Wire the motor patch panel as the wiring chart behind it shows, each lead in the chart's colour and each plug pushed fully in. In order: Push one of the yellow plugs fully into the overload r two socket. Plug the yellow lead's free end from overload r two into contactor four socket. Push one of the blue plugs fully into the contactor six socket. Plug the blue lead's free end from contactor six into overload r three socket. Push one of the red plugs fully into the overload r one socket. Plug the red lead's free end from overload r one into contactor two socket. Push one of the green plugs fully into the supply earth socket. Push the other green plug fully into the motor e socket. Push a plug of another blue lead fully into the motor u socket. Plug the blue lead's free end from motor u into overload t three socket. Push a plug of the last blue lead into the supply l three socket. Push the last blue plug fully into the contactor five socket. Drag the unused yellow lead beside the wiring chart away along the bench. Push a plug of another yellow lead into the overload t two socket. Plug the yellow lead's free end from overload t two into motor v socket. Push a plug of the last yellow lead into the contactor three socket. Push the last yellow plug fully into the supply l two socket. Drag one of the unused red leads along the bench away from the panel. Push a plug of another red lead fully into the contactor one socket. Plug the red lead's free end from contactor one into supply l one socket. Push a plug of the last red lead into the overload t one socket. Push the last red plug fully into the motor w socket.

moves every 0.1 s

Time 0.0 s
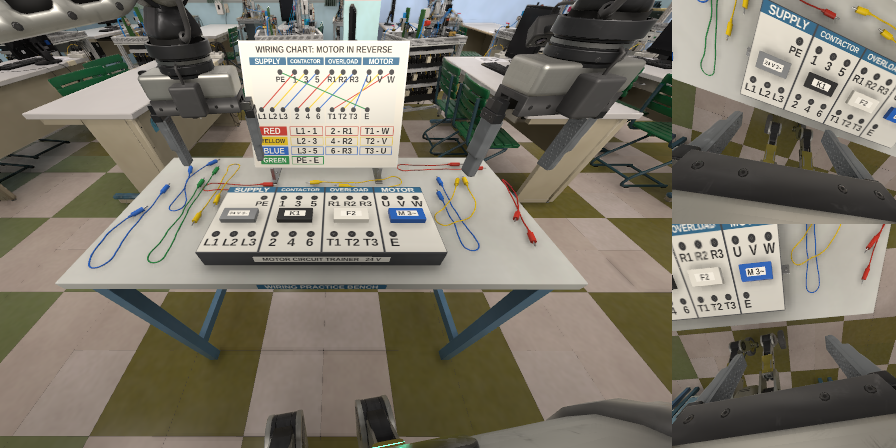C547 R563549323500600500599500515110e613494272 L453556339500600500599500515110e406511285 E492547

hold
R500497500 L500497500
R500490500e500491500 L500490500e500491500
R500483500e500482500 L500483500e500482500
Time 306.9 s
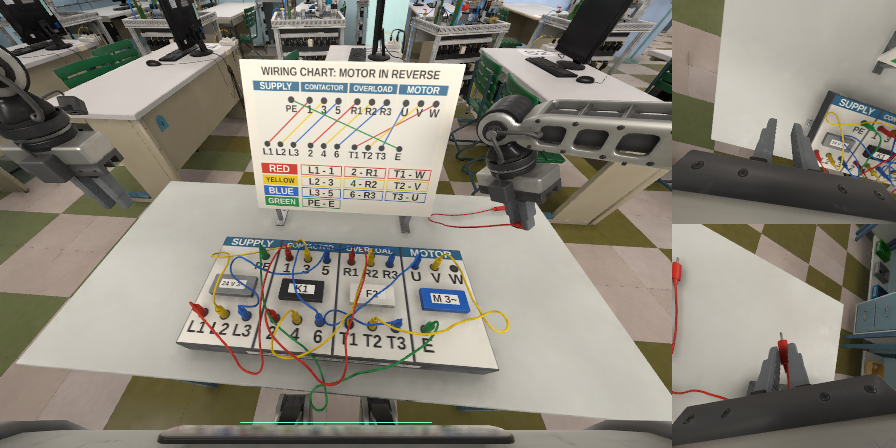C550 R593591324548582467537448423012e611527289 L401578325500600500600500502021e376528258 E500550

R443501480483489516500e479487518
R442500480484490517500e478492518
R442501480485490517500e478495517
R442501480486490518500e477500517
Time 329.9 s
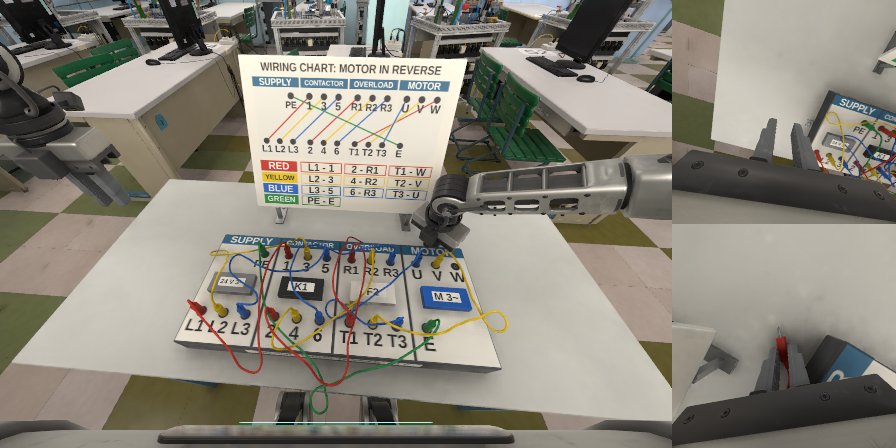C550 R564627337519597516564500423012e606538294 L401576325500600500600500502021e376528258 E500550

hold
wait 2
R500502500
R500498500
R500490500500500502500
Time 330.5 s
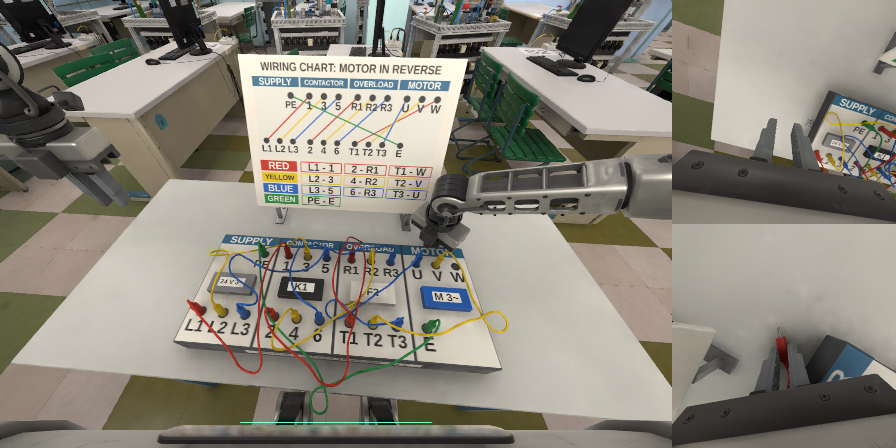C550 R564627337519597515564500423012e606538293 L401576325500600500600500502021e376528258 E500550

R500481499501501505500
R500475498501504510500
R500471496501506515500
R500468495500508520500
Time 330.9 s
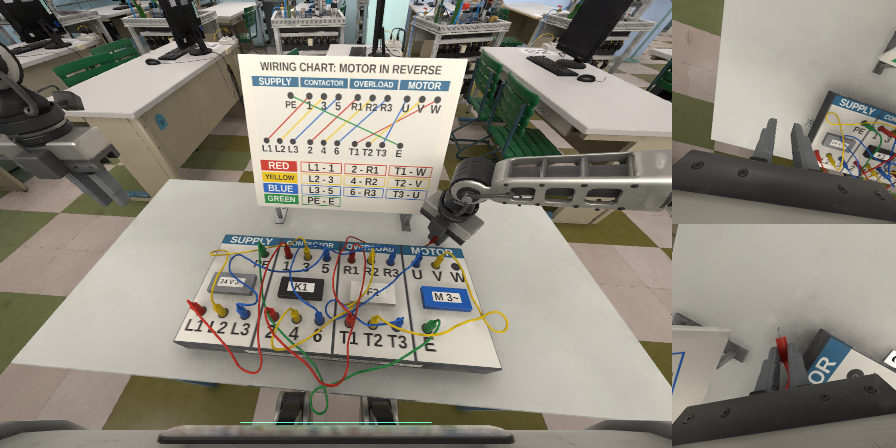C550 R564617336506598516559509420012e613534287 L401576325500600500600500502021e376528258 E500550

R500468493500509524500
R500468493499511527500
R500468492497511529500
R500468491495511530500
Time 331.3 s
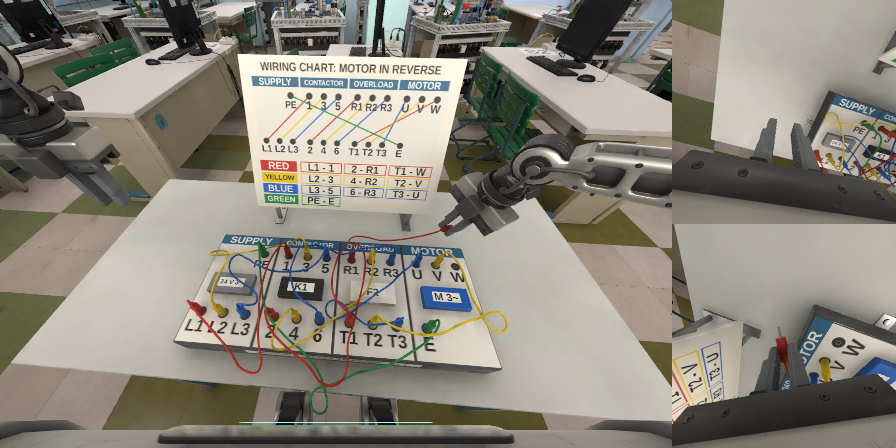C550 R564603333471594516539527412012e624533270 L401576325500600500600500502021e376528258 E500550

R501469490494510530500
R503472487493510530500
R506477484491509530500
R509482482489508530500
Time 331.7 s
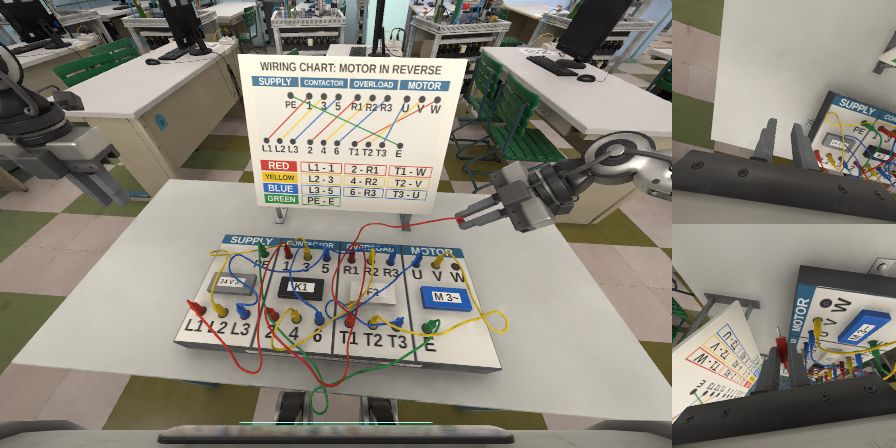C550 R565592328440578514516529406012e630535256 L401576325500600500600500502021e376528258 E500550

R511488480488506530500
R511496479488505529500
R512503479488504527500
R511511483489502523500
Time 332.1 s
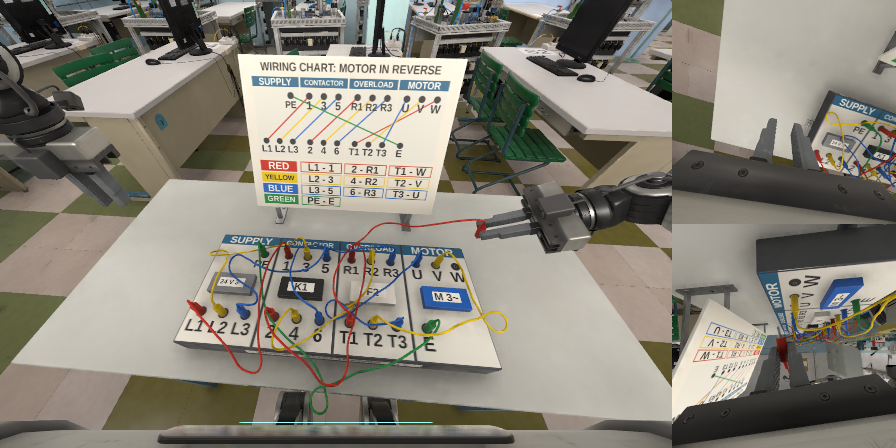C550 R571589319411545509496513401012e631536248 L401576325500600500600500502021e376528258 E500550

R508518487491501519500
R504523492493500514500
R502526495495500509500
R497524497
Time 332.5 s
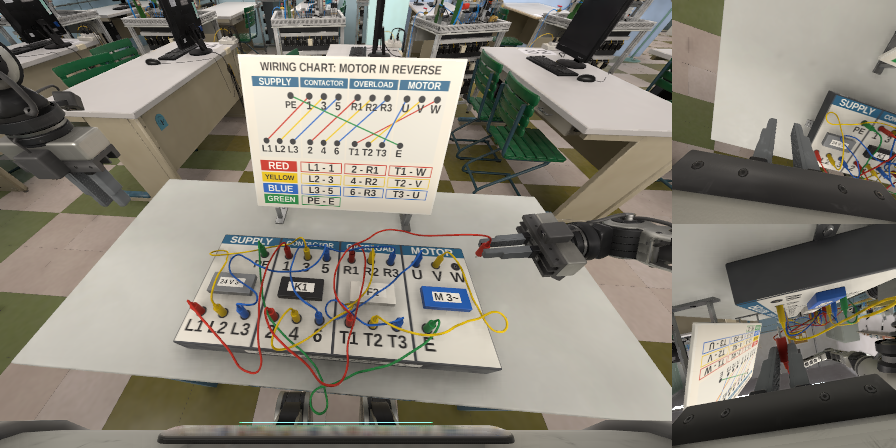C550 R573596315404527506494501400012e630541254 L401576325500600500600500502021e376528258 E500550

R493520499e497505511
R491513500
R490507502
R489503501
